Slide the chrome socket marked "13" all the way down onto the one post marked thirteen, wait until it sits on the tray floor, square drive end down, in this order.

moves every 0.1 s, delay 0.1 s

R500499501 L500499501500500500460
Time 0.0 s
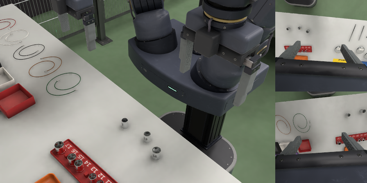C542 R462602412500600500565500424110e491534485 L532588350500600500565500424110e589535403

L495505506500505500460
L486516514500514500460
L477527522500523500500
R500500502 L470536528500529500500
L468543530500533501460
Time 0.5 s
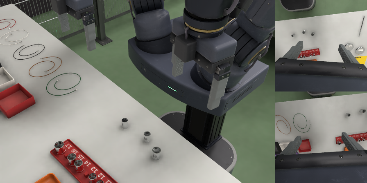C542 R462601412500600500565500424110e491534485 L525597357500600500544500410091e588535403

L470545528500533501460
L473547526500533500473
L475551524500534500500
L480554520500534501500
L484557516500534501500
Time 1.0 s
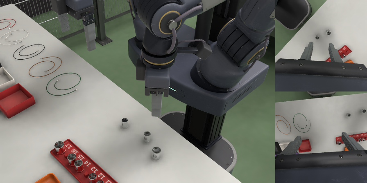C542 R462602413500600500565500424110e491534485 L509624371501600500481500402042e579536397

R501499501 L490550510500529501500
L495539505500522501500
L499522502500513501500
L500508502
hold
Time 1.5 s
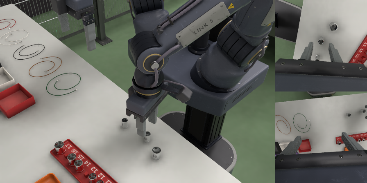C542 R462602412500600500565500424110e491534485 L506645374500600501443501418042e568541388

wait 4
L501499501
hold
hold
hold
L501506500500501500500
L501513500
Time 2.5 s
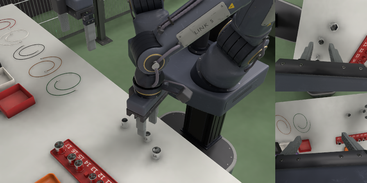C542 R462602413500600500565500424110e491534485 L506645375500600500443500417042e568541388

L501517500
L500517500
L501513501499501500500
L501509501
L500504501
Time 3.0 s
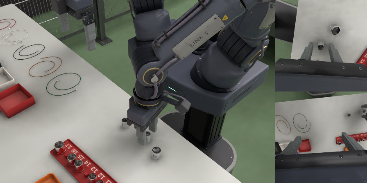C542 R462602412500600500565500424110e491534485 L506653374500600500442500418042e564543385

hold
hold
L500499501500500500460
L500499501500500500460
L500499501500500500460
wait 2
L501499501500500500469
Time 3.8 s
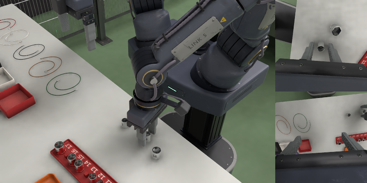C542 R462602413500600500565500424110e491534485 L506654374500600500442500419031e563543385

hold
hold
hold
hold
L500486500
L497472499
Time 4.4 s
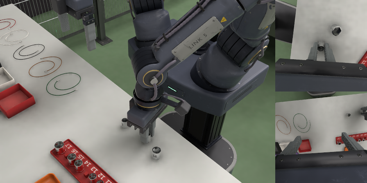C542 R462602412500600500565500424110e491534485 L506654374500600500442500419017e563543385

L488466492500501500500
L479469484500502500500
L470477477500504500500
L464487474500505500500
L462494472500505500500
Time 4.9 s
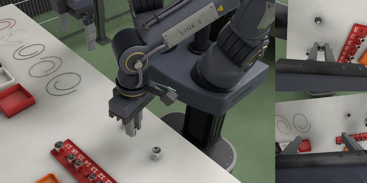C542 R462602413500600500565500424110e491534485 L495638366500600500439501421017e563543385

L462498471499505501500
L462501472499505501500
L463502473499505500500
L467505476500504500500
L475508482500503501500
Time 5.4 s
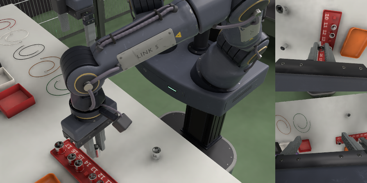C542 R462602413500600500565500424110e491534485 L474639351501600501431501427017e546554377

L487508491499501501500
L497505498
L500502500
hold
L501500501
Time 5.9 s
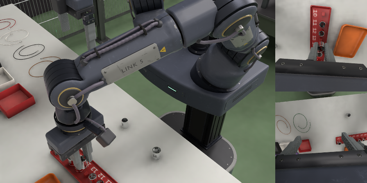C542 R462601413500600500565500424110e491534485 L469642347500600500430500428017e539561374

hold
L501500501
L501505502500501500500
L501511502
L501513502
L501512501
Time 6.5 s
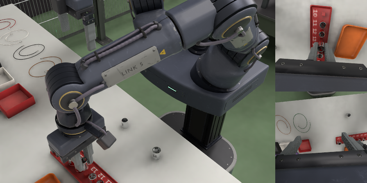C542 R462602413500600500565500424110e491534485 L469645347500600500430500429017e539561374

L500509501
L500506501
L501504501
L501503501
L501503501
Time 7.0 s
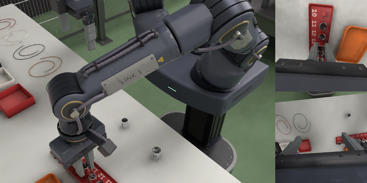C542 R462602413500600500565500424110e491534485 L469650347500600500430500429017e538563373

L501504501
L501506501
L500505501
L500503501
L500502501
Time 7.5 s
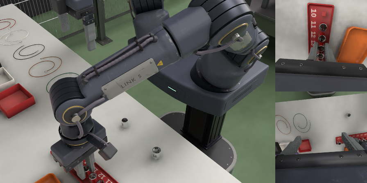C542 R462602413500600500565500424110e491534485 L469652347500600500430500429017e537564373

hold
hold
L501501500500500500515
L501501500500500500514
hold
L500500501
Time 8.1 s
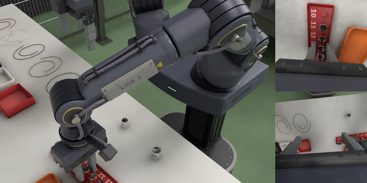C542 R462602413500600500565500424110e491534485 L469653347500600500430500429032e537564372

L500498501
L500489501
L501478501
L502463503
L503453506500500500535
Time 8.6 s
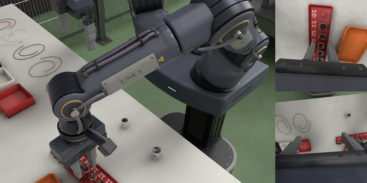C542 R462602413500600500565500424110e491534485 L469647347500600500430500429031e538563373

L507451514
L512457520
L515466523
L514478521
L508489513
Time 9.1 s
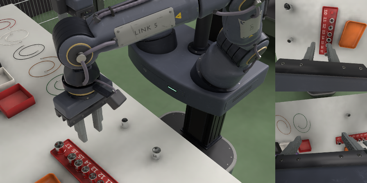C542 R462601413500600500565500424110e491534485 L475625356500600500430500429035e547551380

hold
hold
hold
hold
hold
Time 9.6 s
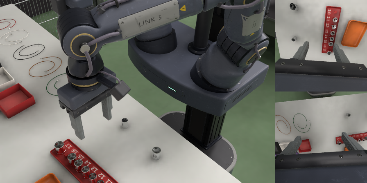C542 R462602413500600500565500424110e491534485 L476623358500600500430500429066e549549382

hold
hold
hold
hold
hold
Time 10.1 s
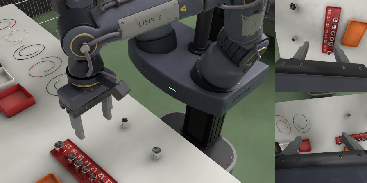C542 R462602413500600500565500424110e491534485 L476623358500600500430500429066e549549382

hold
hold
hold
hold
hold
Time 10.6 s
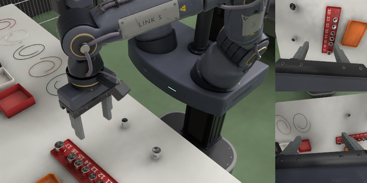C542 R462602413500600500565500424110e491534485 L476623358500600500430500429066e549549382

hold
hold
hold
hold
hold
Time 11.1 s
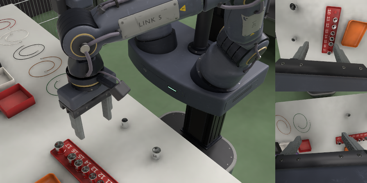C542 R462602413500600500565500424110e491534485 L476623358500600500430500429066e549549382

done
